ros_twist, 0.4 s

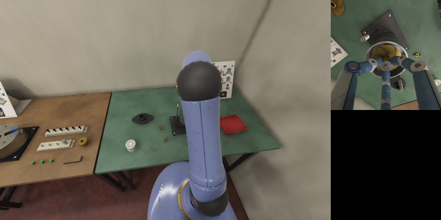R 513 -76 1076, 1 0 -100, -46 89 -1, 20, tips 0 -17 146, 17 8 146, -16 9 146. Base. Head -9 49. Camera 17 139 1616, 65 -10 -75, -15 -99 0

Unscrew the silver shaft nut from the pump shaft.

twist: {linear: {x: -0.002, y: 0.003, z: -0.002}, angular: {x: 0.01, y: 0.01, z: 0.03}}
gripper: {position: 0.020}
thumb: {thumb_x: 0.000, thumb_y: -0.045, thumb_z: 0.021}
index: {index_x: 0.059, index_y: 0.026, index_z: 0.033}
middle: {middle_x: -0.059, middle_y: 0.027, middle_z: 0.035}
cmd_vel: {linear: {x: 0.000, y: 0.000}, angular: {z: 0.000}}
head: {pan: 0.00, tilt: 0.00}
